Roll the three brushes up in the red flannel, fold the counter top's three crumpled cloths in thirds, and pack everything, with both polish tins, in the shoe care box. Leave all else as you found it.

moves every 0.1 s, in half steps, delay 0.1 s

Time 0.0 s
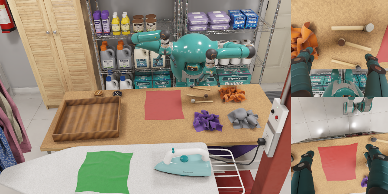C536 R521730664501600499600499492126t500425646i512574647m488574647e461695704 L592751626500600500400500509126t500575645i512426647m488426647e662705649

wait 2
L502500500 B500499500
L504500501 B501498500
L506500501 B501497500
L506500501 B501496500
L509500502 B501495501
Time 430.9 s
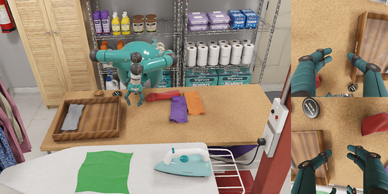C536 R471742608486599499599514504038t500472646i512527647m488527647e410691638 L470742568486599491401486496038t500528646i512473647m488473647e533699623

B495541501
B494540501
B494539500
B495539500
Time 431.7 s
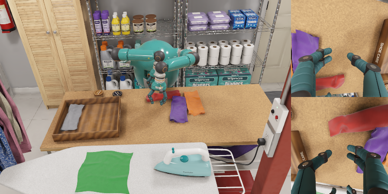C536 R504742610486599499599514505038t500472646i512527647m488527647e445691639 L504742570486599491401485496038t500528646i512473647m488473647e569699625

B495536500
B495536500
B495535501
B496533501
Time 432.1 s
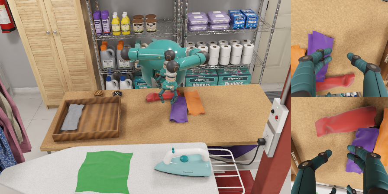C536 R520742611486599499599514505038t500472646i512527647m488527647e461691640 L520742571486599491401486496038t500528646i512473647m488473647e585699626

B496532501
B496531500
B496530500
B496528500
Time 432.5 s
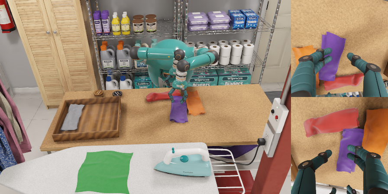C536 R536742611486599499599514505038t500472646i512527647m488527647e475691640 L536742571486599491401485495038t500528646i512473647m488473647e598699626

B496527501
B497525501
B497524500
B497522500
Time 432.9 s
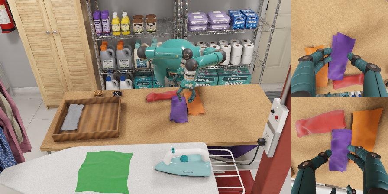C536 R546742612486599499599514505038t500472646i512527647m488527647e486691641 L546742572486599491401485495038t500528646i512473647m488473647e610699627

B497520500
B498519500
B498517500
B498515500
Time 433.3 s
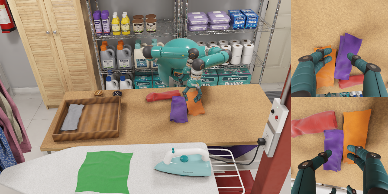C536 R556742612486599499599514505038t500472646i512527647m488527647e495691641 L556742572486599491401485495038t500528646i512473647m488473647e618699627

B498514501
B498512500
B499510500
B499508500
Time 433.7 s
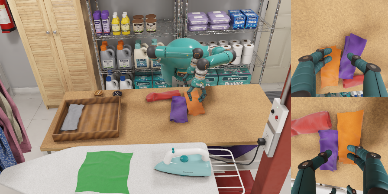C536 R562742613486599499599514505038t500472646i512527647m488527647e500691641 L562742573486599491401485495038t500528646i512473647m488473647e624699628

B499506500
B499504500
hold
hold
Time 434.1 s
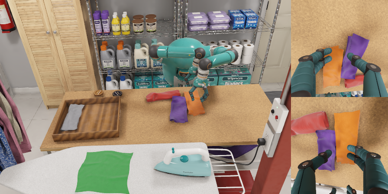C536 R564742613486599499599514505038t500472646i512527647m488527647e502691641 L564742573486599491401485495038t500528646i512473647m488473647e626699628

hold
hold
hold
R510518516500502500500 L509518512502502500500
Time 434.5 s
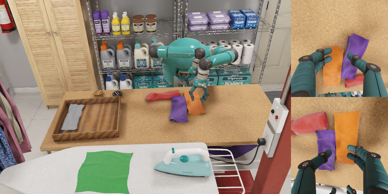C536 R563742613486599499599514505038t500472646i512527647m488527647e502691641 L563742573486599491401486495038t500528646i512473647m488473647e626699628

R521536534500504500500 L516536525506506499500
R527542541500506498500 L521544530506506499500
R525540540500506498500 L519542533506506499500
R523542540500506498500 L519542531506506499500
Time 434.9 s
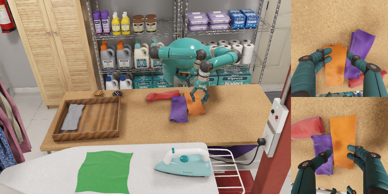C536 R568749620487599499599513502038t500472646i512527647m488527647e503694640 L567749578487599494401486498038t500528646i512473647m488473647e634702627

R525542540502506498500 L519542531506506499500
R525542540502506500500e516506497 L519542531508506498500
R522538538500504500500e516502499 L518540529506506499500
R515524523500502498500 L512524518504504499500
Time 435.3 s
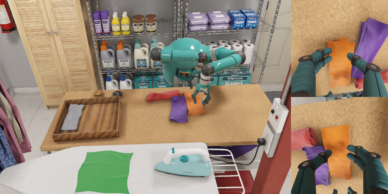C536 R573760629487599500599513497038t500472646i512527647m488527647e506695639 L571760586488599500401488503038t500528646i512473647m488473647e641705628

hold
hold
hold
L500500500
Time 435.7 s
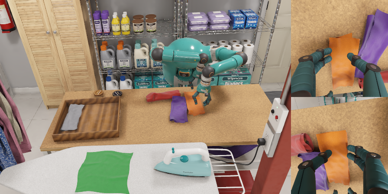C536 R574761630488599500599512497038t500472646i512527647m488527647e507696639 L572761586488599501401488503038t500528646i512473647m488473647e641706628

hold
R500502500t500499500i500501500m500501500 L500502500t500501500i500499500m500499500
R502514502 L507514503
R507526505 L513526505500500498500
R509532504500498498500 L515532505500498498500
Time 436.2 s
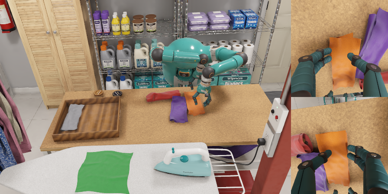C536 R575764631488599500599512497039t500471646i512528647m488527647e507697638 L573763587488599500401488503039t500529646i512472647m488472647e643707628

R507530503 L513530505500498498500
R504528501499498496500 L509528504499498496500
R505526503 L505524503
R500524502 L500524502
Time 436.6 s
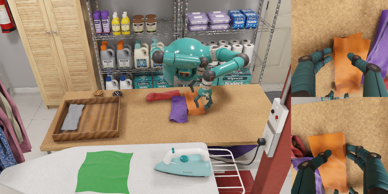C536 R576771631490600500600510498040t500471646i512528647m488528647e507700637 L575770588490600500400490502040t500529646i512472647m488472647e645709627

R500522500 L502522500
R500520500 L502522500
R500518500t500501500e504502499 L500518500t500499500i500501500
R498512500500500502500t500504499i500497499m500497499 L498510500500500502500t500495498i500503499m500503499
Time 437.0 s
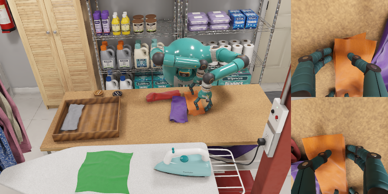C536 R576774631491600500600509498039t500471646i512527646m488527646e508702636 L576773588490600499400490502039t500529646i512472646m488472646e645711627

R496506499501500504500t500508498i500495499m500495499 L496508499501500504500t500491498i500506499m500505499
R494506499501500506500t500514496i500490498m500490498 L494508499501500506500t500487496i500510498m500510498
R492506500501500506500t500513496i500489498m500489498 L492508500501500506500t500488497i500511498m500510498
R492504500502500508500t500516494i500486496m500484496 L492506502501500506500t500484494i500516496m500514496
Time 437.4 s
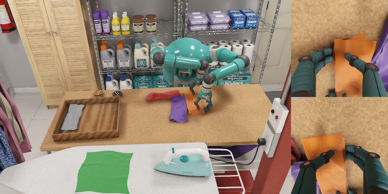C536 R575775631488599500599512498017t500485642i512518644m488519644e509702636 L575774588488599500401488501018t500516642i512479645m488481644e646711627

R494502499t500511497i500490498m500488498 L492504502501500506500t500486495i500515497m500513497
R496500499499500506500i500493499 L494502501501500506500t500489496i500512497
R496500501499500506500t500502501 L496500499501500506500t500494499i500507499m500508499
R496500501501500506500t500501501i500497500m500497500 L496500499499500506500t500497501i500504500m500505500
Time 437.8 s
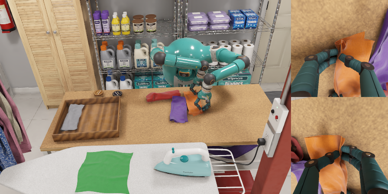C536 R574775631483599500599517498001t500493640i512511643m488510643e510702636 L574774588484599501401484501000t500505639i512491642m488490643e647713627

R496500499501500504500t500502501i500497500m500497500 L496502499499500506500t500499501
R496502499501500504500i500496500m500496500 L496502501i500503500e505496503
R496502501499500504500t500505499i500495499m500495499 L496502501501500504500t500498500i500504499m500504499
R496502501499500506500t500507497i500493498m500493498 L494504499501500506500t500497500
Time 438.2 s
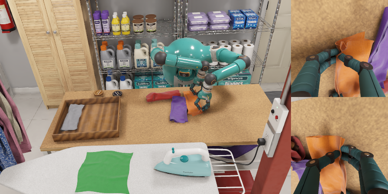C536 R573775631480598500598520498000t500493641i512509644m488509644e511702637 L573774588480598500402480501000t500506641i512491644m488491644e648712627

R496502501t500509496i500491497m500491497 L494504499499500506500t500495498i500506498m500506498
R496502499501500504500t500510496i500490497m500490497 L496504501499500506500t500490496i500510497m500510497
R496502499501500506500t500512495i500489496m500489496 Lt500489495i500511496m500511496
R500502500501500506500t500513493i500488495m500488495 L498504500501500504500t500488494i500512495m500512495
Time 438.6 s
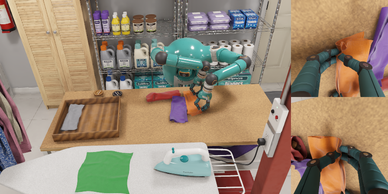C536 R573775631476597501597524499000t500495642i512508644m488508644e513702637 L572774588476597500403476501000t500505641i512492644m488491644e649713628

R500502500501500504500t500514493i500487495m500487495 L498506500501500506500t500487493i500513495m500513495
hold
Rm500487494
Rt500515492i500487494m500486494 L498506498
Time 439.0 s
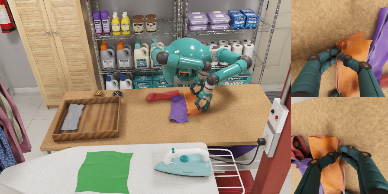C536 R573775631475597501597525499000t500495642i512507645m488508645e514702637 L572774588474597500403474501000t500504642i512492644m488492644e650714628

hold
Lt500486493
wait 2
R498494500 L498496498i500513494m500513494
R498484500 L496486499i500514494
R496478501 L494478499
R496476501i500487494 L494476501
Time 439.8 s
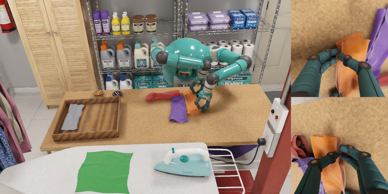C536 R572771632475597501597525499000t500495642i512507645m488508645e513700637 L571771588474597501403474501000t500504642i512492645m488492644e650713628

R496476501 L496476501t500486492
R494476499 L496478499
R494478499 L494478499498500500500
R492478500 L492478500496500499500
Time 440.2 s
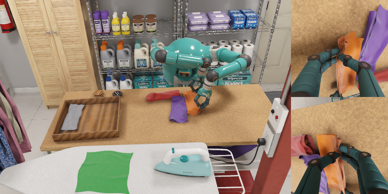C536 R571767631475597501597525498000t500495642i512507645m488507645e512698638 L570767588474597500403474501000t500504642i512492645m488492644e649711628

R490478500e491482508 L490476500496500499500
R486476501 L486476501496498501500
R484476501 L486476501496498501500
R486480501 L486480501496500501500
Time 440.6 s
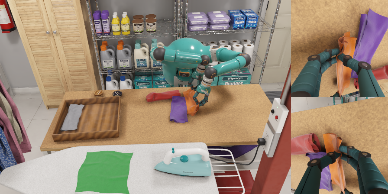C536 R568762632475597501597525499000t500495642i512507645m488507645e509695640 L568762588474597497403474501000t500504642i512492645m488492644e647708628

R492488500 L490488500496500501500
R496496501500500502500
R500500500
hold
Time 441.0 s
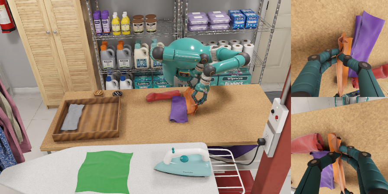C536 R567760632474597501597526499000t500495642i512507645m488507645e508694640 L566760588474596495403474502000t500504642i512492645m488492644e647707629

hold
hold
R494482501498500500500 L496482499
R490464500496498501500 L490466500496498499500
R487458499 L484458499
